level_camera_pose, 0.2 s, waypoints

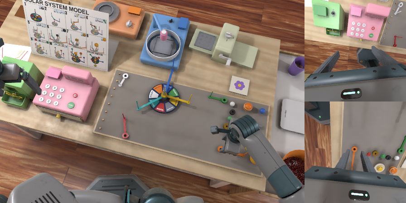R 294 1088 239, -1 100 0, 27 0 96, 44. L -494 872 390, 0 100 0, 100 0 4, 128. Base. Camera 1177, -1 93 37, 100 1 0
R574772310499600500527500596044 L377718347500600500600500504128 B500500500

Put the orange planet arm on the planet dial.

R575774309500600500526500596044 L377718348
